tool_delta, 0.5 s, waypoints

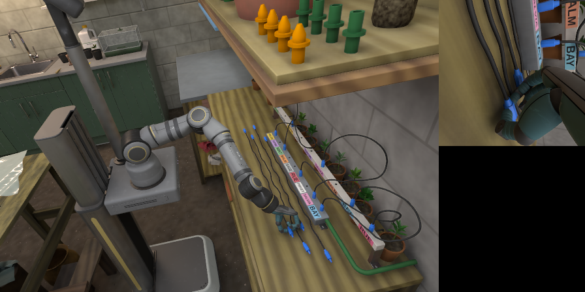R 138 812 547, 10 85 -53, 99 0 17, 4, tips 15 27 91, 15 51 93, 6 37 63. Base. Camera 814, -8 60 80, 99 13 0

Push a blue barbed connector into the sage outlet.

R490499483500503504496t502519488i504481487m500500495 B500500500
